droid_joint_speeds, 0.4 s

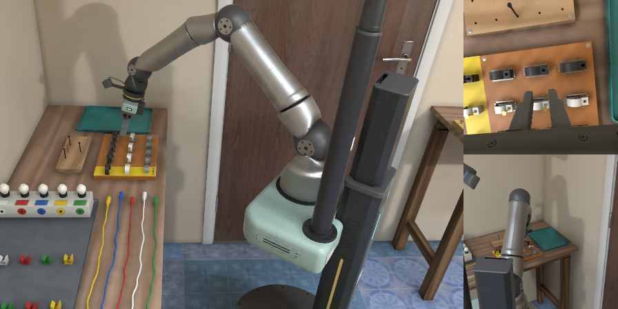R joints 2 43 7 87 9 39 -38, 663 72 85, 18 19 -97, 57 -82 -5, 20. Torso joints 458. Base. Camera -283 1067 866, 40 -75 -53, -85 -52 8

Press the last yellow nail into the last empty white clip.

[-0.43, 0.38, -0.23, -0.77, -0.07, 0.27, 0.63, 0.82, 0.000, 0.000, 0.000, 0.000]
